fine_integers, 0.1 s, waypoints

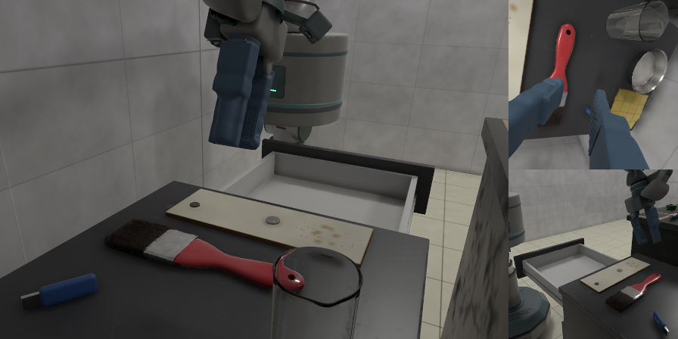R 812 406 177, 41 9 -91, 89 19 42, 37. Camera 1120 662 293, -76 -54 -36, -59 81 3
81184,40569,17724,17715,22032,4876,3744

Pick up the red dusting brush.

81145,40576,16125,17636,22118,4812,3744
